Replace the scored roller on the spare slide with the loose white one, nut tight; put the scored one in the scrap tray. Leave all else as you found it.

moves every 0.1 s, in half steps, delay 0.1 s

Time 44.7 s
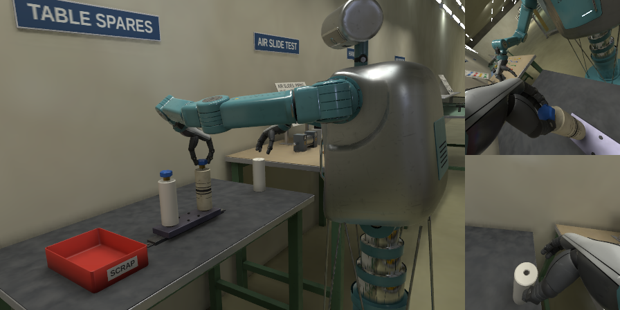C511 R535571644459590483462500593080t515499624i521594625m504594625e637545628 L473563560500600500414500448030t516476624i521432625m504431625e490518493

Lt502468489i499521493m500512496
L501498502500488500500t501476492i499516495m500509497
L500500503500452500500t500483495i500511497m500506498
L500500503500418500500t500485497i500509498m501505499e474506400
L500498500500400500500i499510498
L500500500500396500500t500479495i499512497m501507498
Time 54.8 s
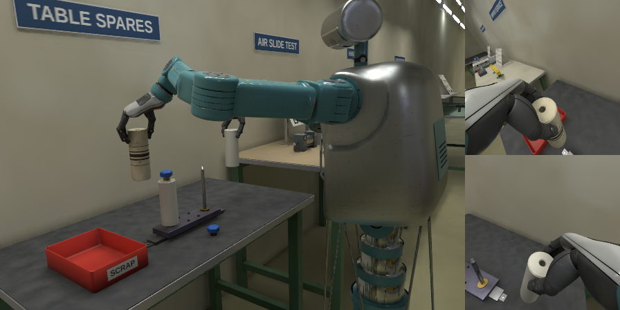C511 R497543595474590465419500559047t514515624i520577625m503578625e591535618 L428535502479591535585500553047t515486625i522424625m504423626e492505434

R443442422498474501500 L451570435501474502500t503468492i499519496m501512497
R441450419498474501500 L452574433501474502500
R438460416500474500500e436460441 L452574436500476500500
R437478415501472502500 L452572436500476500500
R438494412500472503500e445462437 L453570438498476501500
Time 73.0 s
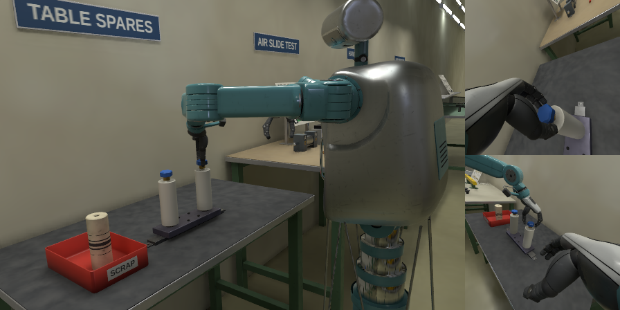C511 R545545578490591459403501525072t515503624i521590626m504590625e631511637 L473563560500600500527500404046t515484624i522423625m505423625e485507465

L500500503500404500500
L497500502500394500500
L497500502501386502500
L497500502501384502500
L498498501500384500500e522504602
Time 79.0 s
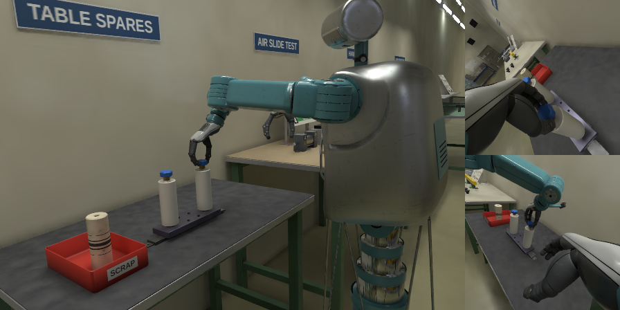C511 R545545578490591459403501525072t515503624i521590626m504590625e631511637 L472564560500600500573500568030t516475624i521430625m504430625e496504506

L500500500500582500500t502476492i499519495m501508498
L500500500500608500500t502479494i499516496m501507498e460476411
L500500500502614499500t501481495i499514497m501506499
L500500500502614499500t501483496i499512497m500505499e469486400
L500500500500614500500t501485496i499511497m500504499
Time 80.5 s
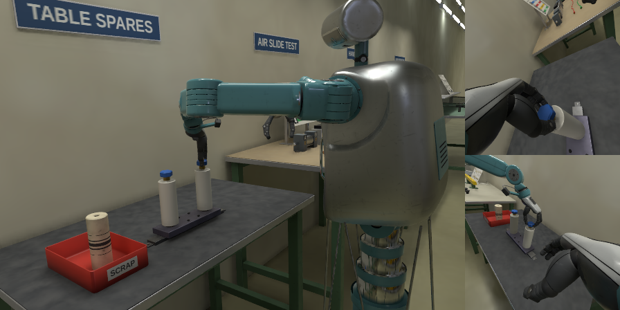C511 R545545578490591459403501525072t515503624i521590626m504590625e631511637 L473564560500600500483500401031t516476624i521431625m504430625e485512469

L500500500500604500500i499512497
L500500500500606500500
L500500500500586500500t500491498i500507498m500502499
L501500502498546501500t500499500i500501500m500501500
L501500502497496502500t499501500i500499500m500499500
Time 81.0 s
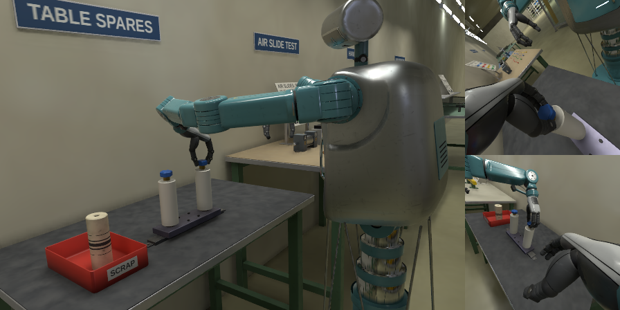C511 R545545578490591459403501525072t515503624i521590626m504590625e631511637 L472564560501600501416501446031t517477624i521430625m504430625e489517492

L500500500498444501500t499501500i500498500m500498500
L502500499498410501500t499501500i500498500m500497500e473502389
L502500499500398500500t500502500i500497500m500496500
L503500500500398500500t500505500i500494500m500494500
L501500502502404499500e495474435
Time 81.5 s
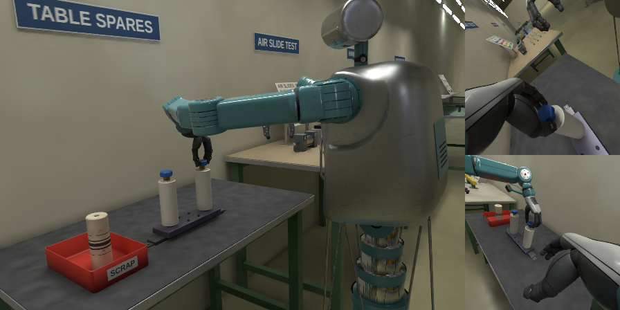C511 R545545578490591459403501525072t515503624i521590626m504590625e631511637 L473564560499600499463499407038t516480625i521427626m504427625e485516470

L500498500502412499500
L500498500502414499500
L501500502502412499500
L501500502500408500500
L500500503500400500500
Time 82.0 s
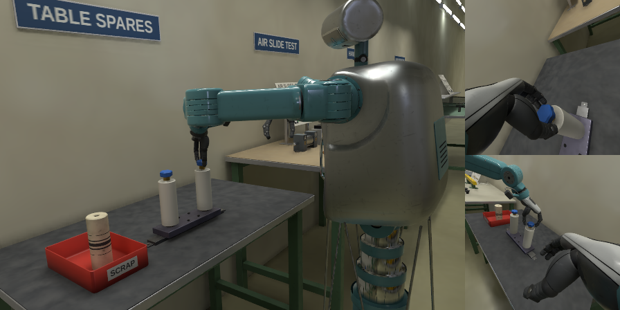C511 R545545578490591459403501525072t515503624i521590626m504590625e631511637 L473564560500600499542499409046t516484625i522422626m504423625e484510466

L497500502501392502500
L497500502501386502500
L498500501500384500500
L498500501500384500500
L500500500497384500500t500497500i500501500e532500605
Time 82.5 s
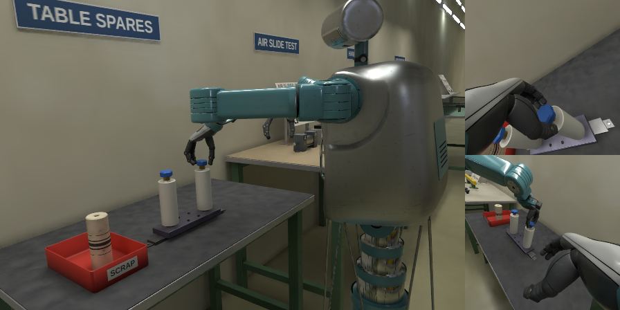C511 R545545578490591459403501525072t515503624i521590626m504590625e631511637 L472564560500600501599500486046t516484625i522422626m504423625e487512486

L502502499497384500500t500493500i500505500m500504501e541476606
L502502499497386500500e548460602
L500498500498418501500t499495500i500506500m500505500e539468571
L500496500500462500500t499496500i500506500m500506500
Lt500494499i499504499m500503499
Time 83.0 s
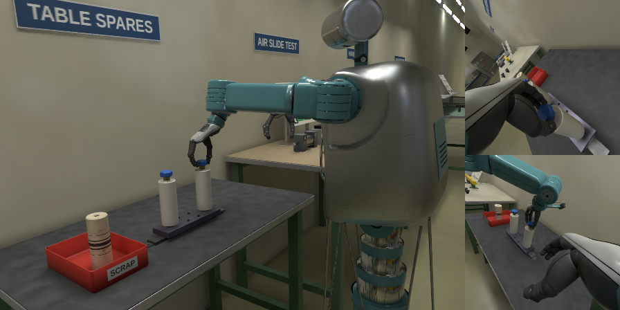C511 R545545578490591459403501525072t515503624i521590626m504590625e631511637 L472564561499600500574500567035t515478625i522428626m504427625e496506506

Lt502479494i499513497m500506498
Lt503467488i499519494m500509496
L500498500498514501500t503473491i499516495m500507497e498486494
L500498500500556500500t502475492i499517495m500509497e483466465
L499498498500594500500t501477493i499516496m501508498
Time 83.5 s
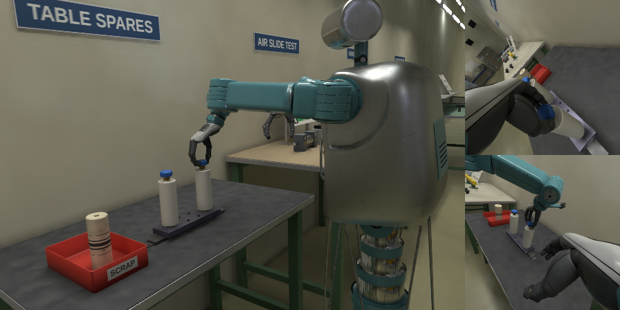C511 R545545578490591459403501525072t515503624i521590626m504590625e631511637 L472564561500600500579500562030t516475624i521430625m504429625e494503503

L500500497500612500500t501479493i499514496
L500500500500616500500t501480495i499513497m501506499
L500498500500616500500t501482496i500511498
L502498499500616500500t501483496i500510498m500505499e478498398
L502500499502616499500t500484496i500509498
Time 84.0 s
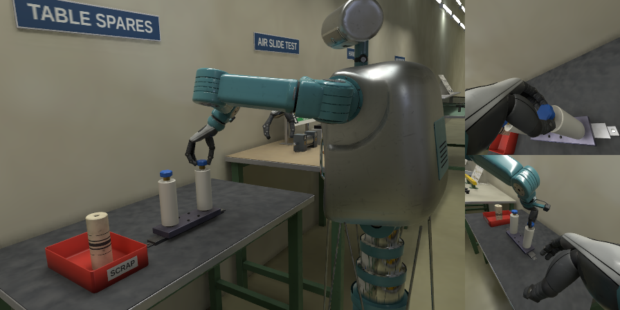C511 R545545578490591459403501525072t515503624i521590626m504590625e631511637 L473564560500600500594500467031t516476625i521430625m504430625e486500478

L500500500502612499500t500487497i499508498m500504499
L500500500502600499500t500488497i499507498
L500500500500588500500t500489498m500503499
L500500500500580500500
L500500500503578500500t500486497i500508499m501504499
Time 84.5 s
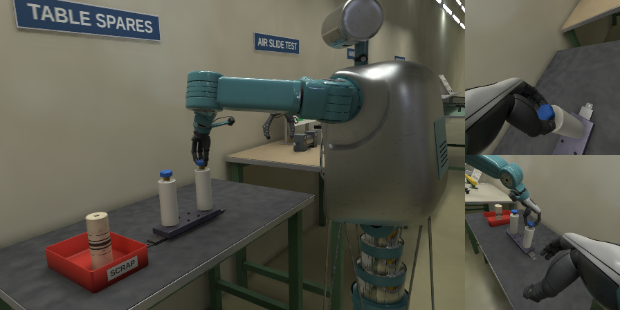C511 R545545578490591459403501525072t515503624i521590626m504590625e631511637 L473564560500600499532499405032t515476625i521430625m504429625e485504466

L498500501503576500500t500485496i500509498
L498498501500582500500t500484496e500560526
L498500501500592500500t500485497
L500500500500602500500
L500500500500606500500
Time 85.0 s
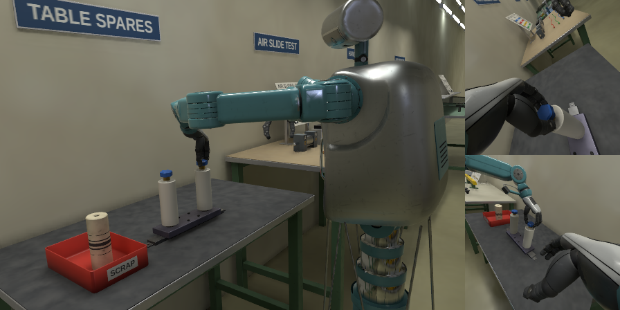C511 R545545578490591459403501525072t515503624i521590626m504590625e631511637 L472564560500600500458500409031t516476625i521430625m504430625e485515475

L498500501500602500500t500489498i500506499m500503499
L501500502500568500500t500496499i500502499m500501499
L503500500498522501500t500501500i500499500m500499500
L501500502498466501500t499501500
L501500502498422501500t499501500i500498500m500498500
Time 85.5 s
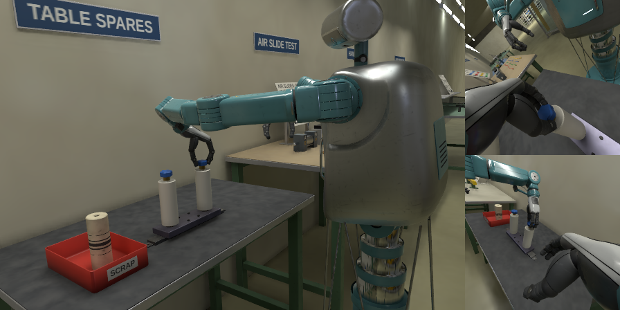C511 R545545578490591459403501525072t515503624i521590626m504590625e631511637 L472564560500600501417500444034t516478625i522429625m504429625e488516488

L502500499500402500500t500501500i500497500m500497500e476494389
L502500499500400500500t500505499i500495500m500494500
L503498500500402500500t500506499i500495500
L501500502502410499500t500504500
L501500502502416499500e499468470
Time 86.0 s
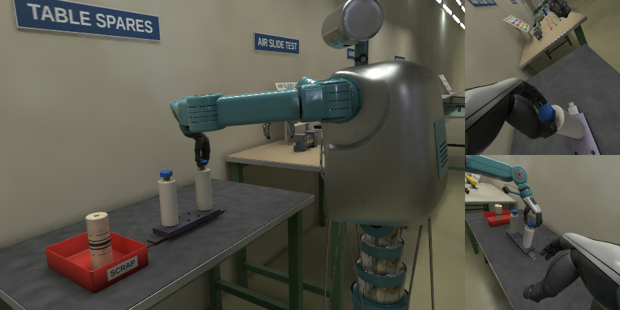C511 R545545578490591459403501525072t515503624i521590626m504590625e631511637 L473564560499600499488499401045t515483624i522423625m504423625e485512466

L501500502502416499500
L501500502502414499500
L500500500502410499500
L498500501500400500500
L497498502500390500500
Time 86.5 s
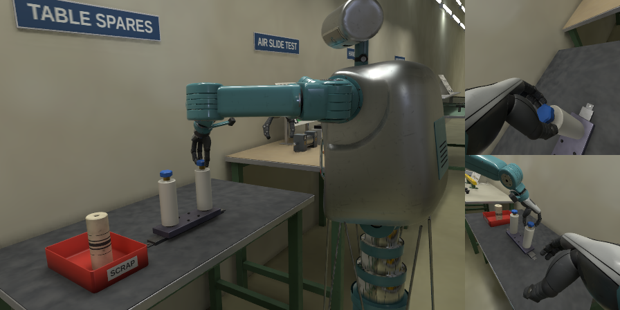C511 R545545578490591459403501525072t515503624i521590626m504590625e631511637 L473564560500600500562500421047t516484625i522423625m504423625e485508469

L498498504500386500500
L498500501500384500500
L498502501498384501500e525504603
L500500500498384501500t500495500i499503500m500503500e534500604
L502500499497384500500t500493500i499505500m500505500e542484602
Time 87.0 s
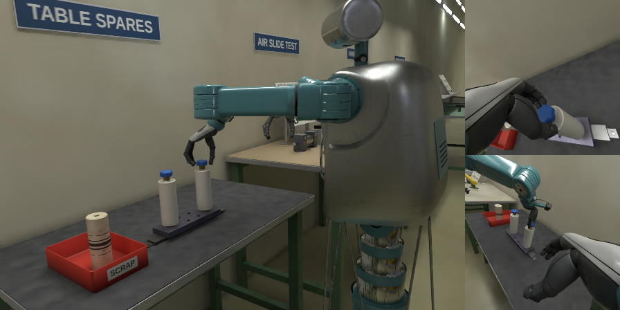C511 R545545578490591459403501525072t515503624i521590626m504590625e631511637 L472564561500600501599500513047t516484625i522423625m504423625e489509493

L502500499497392500500m500505500e549470594
L500498500498430501500t499494500i500505500m500505500
Lt499500500i500505500m500505500
Lt500493498m500502499
Lt502479494i500512497m500506498
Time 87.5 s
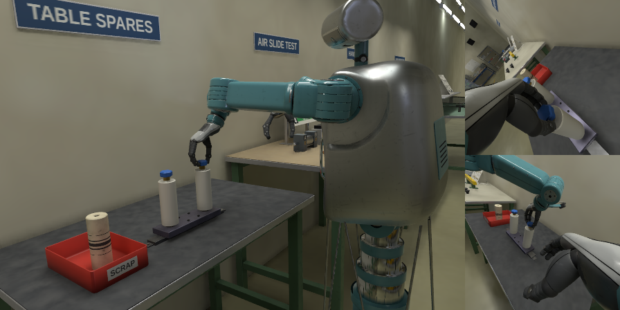C511 R545545578490591459403501525072t515503624i521590626m504590625e631511637 L472564560499600500573500569034t515478625i521429625m504429626e496505506

Lt504466488i499518494m500509497
Lt503469489
L500500500500506500500t502472491
L500500500500546500500t502474492i500517496e482482468
L500500500500588500500t502476493i500515496m500508498
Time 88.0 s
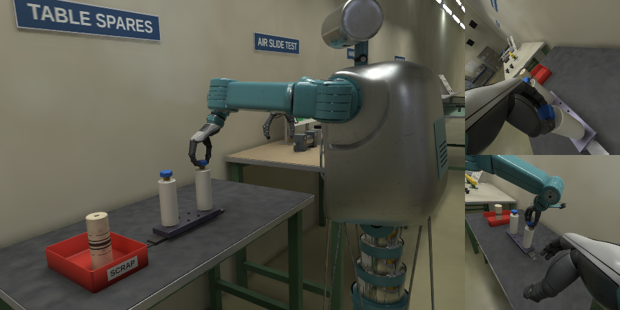C511 R545545578490591459403501525072t515503624i521590626m504590625e631511637 L472564561499600500577501564030t515475624i520430625m504430625e495504503

L502500499502610499500t502479494i500513497m500507498
L500500500500614497500t502482495i499511497m500506498e464480403
L500500500500616500500t501484496i499510498m501505499
L502500499500616500500t501485497i500509498m501504499
L502500499500616500500e484502406
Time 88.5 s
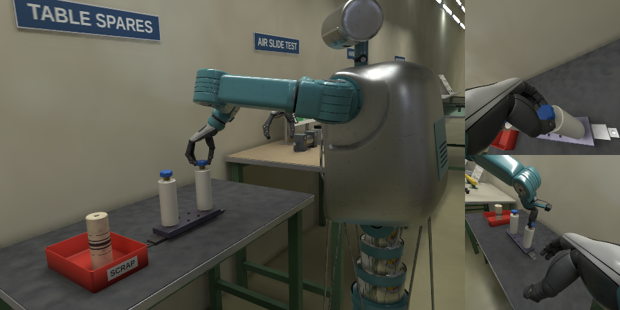C511 R545545578490591459403501525072t515503624i521590626m504590625e631511637 L473564560500600500596500471031t516476624i521430625m504430625e486501479

L500500500500614500500t500486497i500509498
L500502500502600499500e497498441
L500502500502586499500t500487497i499508498
L500500500502578499500
L500500500500576500500m500504499
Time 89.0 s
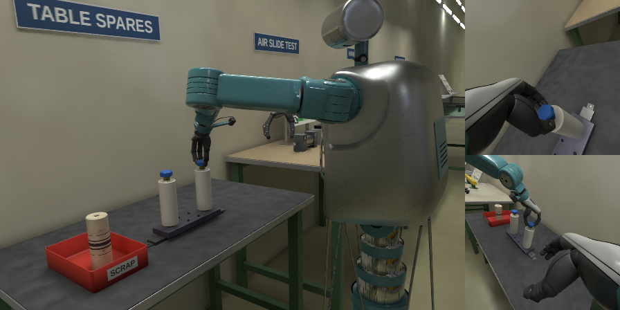C511 R545545578490591459403501525072t515503624i521590626m504590625e631511637 L473564560500600500536500407031t515476624i521430625m504430625e485502466

L498500501500576500500
L498500501500580500500e498560520
L498500501500590500500e501578543
L498500501500600500500
L500502500500604500500
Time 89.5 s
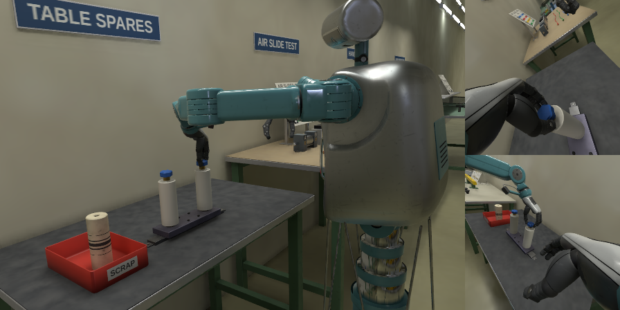C511 R545545578490591459403501525072t515503624i521590626m504590625e631511637 L473564560500600500463500407031t516476625i521430625m504430625e485516474

L500502500500604500500t499486496
L501500502500580500500t500493498i500504499m500502499
L501500502t500501500i500499500m500499500
L501500502498484501500t500501500
L501500502498434501500t499501500i500498500m500498500
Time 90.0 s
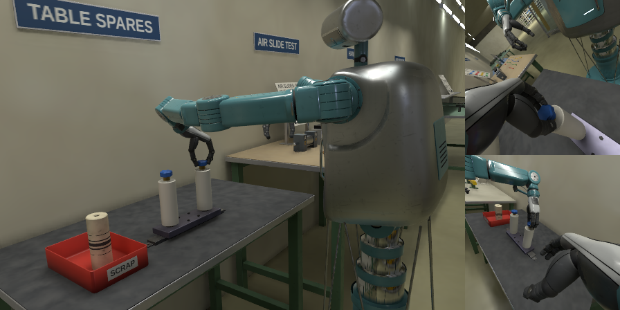C511 R545545578490591459403501525072t515503624i521590626m504590625e631511637 L472564560500600501416501446034t517478624i521429625m504430625e488517490

L502500499498406501500t499501500i500497500m500497500
L502500499500398500500t500502500i500496500m500496500
L501500502502400499500t500505500i500495500m500494500e491478418
L501498502502406499500i500497500m500496500
L500498500502412499500t499503500
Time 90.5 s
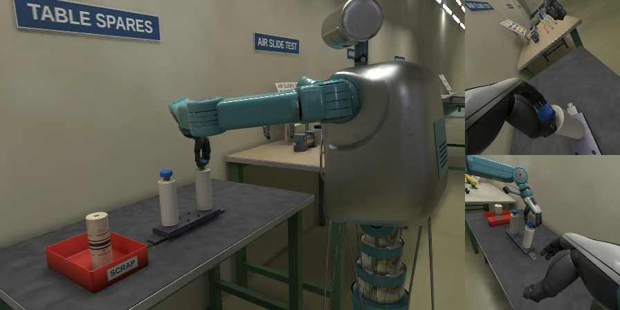C511 R545545578490591459403501525072t515503624i521590626m504590625e631511637 L473564560500600499483499401043t516482624i521424625m504424625e485514467

L500500500500414500500
L501502502500412500500e500492503
L501500502502408499500
L498500501503398500500
L497498502501390502500
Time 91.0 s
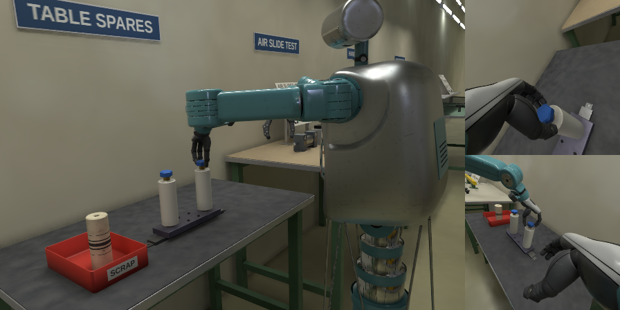C511 R545545578490591459403501525072t515503624i521590626m504590625e631511637 L473564560501600500560499420046t515484625i521423625m504423625e485512468

L498498504500386500500e509496585
L498500501500384500500
L497500500498384501500
L500502500497384500500t500497500i500502500m500502500e533496606
L502502499496384498500t500494500i500504500m500505500e542472604
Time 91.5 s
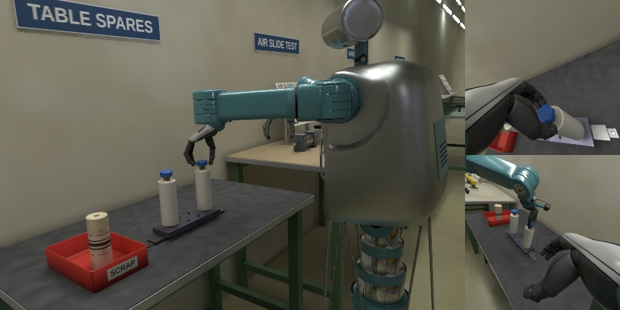C511 R545545578490591459403501525072t515503624i521590626m504590625e631511637 L472564560500600501599500511046t515484625i521423625m504423625e489512492

L502500499497388500500t500494500i500504500e549458597
L500496500498426501500t500495500i500504500m500505500
L500496500500470500500t500496500i500504500m500505500
Li500504500
L502500499500500500500t501486497i500508499m500504499
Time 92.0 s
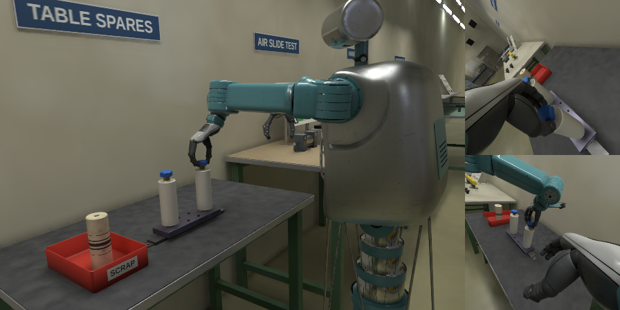C511 R545545578490591459403501525072t515503624i521590626m504590625e631511637 L472564560500600500573500569034t515478625i521428625m504429625e496507506

Lt503470490i500517495m500508497
Lt504464486i499521493m501511496
L500500500500522500500t502473491i499516495m501508497e494476489
L498500501500564500500t502475492m501510497e480456455
L500500500500600500500t502478493i499515496m500509497
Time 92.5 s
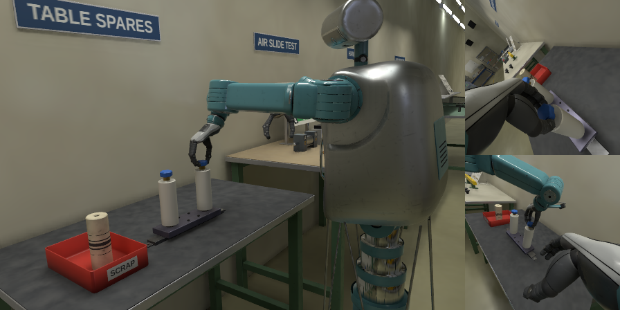C511 R545545578490591459403501525072t515503624i521590626m504590625e631511637 L472564560500600500580500559030t515475624i521430625m504430625e494502502

L500500500500614500500t502481495i499512497m500508498
L500500500500616500500t501484496i500511498m500507498
L500500500500614500500t501485496i500509498m501505498
L500500500502616499500t500486497m501505499
L501500502502616499500t500487497i499508498e486508412
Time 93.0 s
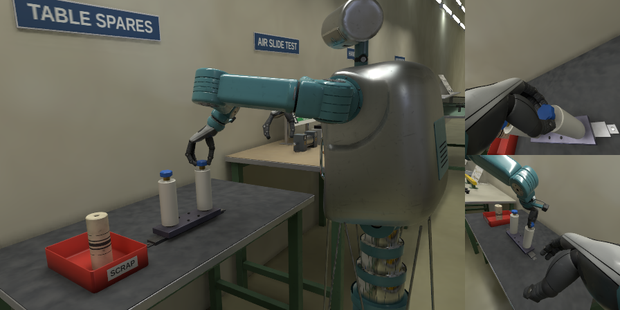C511 R545545578490591459403501525072t515503624i521590626m504590625e631511637 L473564560500600499593500463031t516476624i521430625m504430625e486501477

L501500502502610499500t500486497i499509498
L502500499502596499500
L502500499501584502500
L500500500501578502500
L500500500500578500500
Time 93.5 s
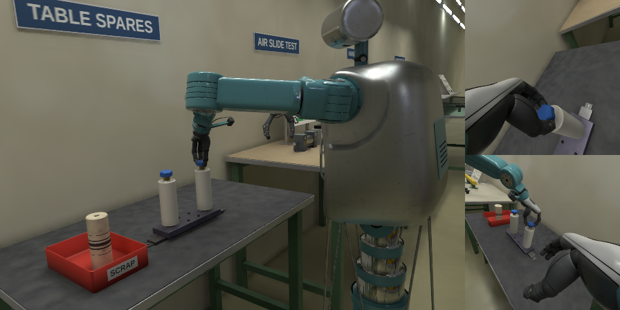C511 R545545578490591459403501525072t515503624i521590626m504590625e631511637 L473564560500600500530500405031t515476624i521430625m504430626e485504465

L500500500500580500500e497546515
L500500500500588500500e501566533
L500500500500596500500t501486497i500508499
L500500500500602500500
L500502500500606500500
